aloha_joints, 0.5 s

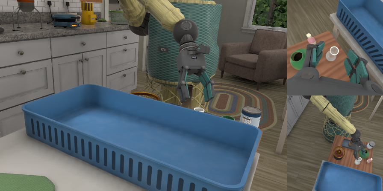R joints 124 -6 58 96 -101 -33 -106, 715 370 178, 48 44 -76, 68 -74 0, 70. Torso joints 401. Camera 1442 584 441, -82 -46 -35, -50 86 5
[2.159, -0.102, 1.017, 1.671, -1.768, -0.574, -1.855, 0.63, 0.401]

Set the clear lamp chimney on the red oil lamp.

[2.129, -0.128, 0.992, 1.646, -1.805, -0.556, -1.825, 0.55, 0.401]
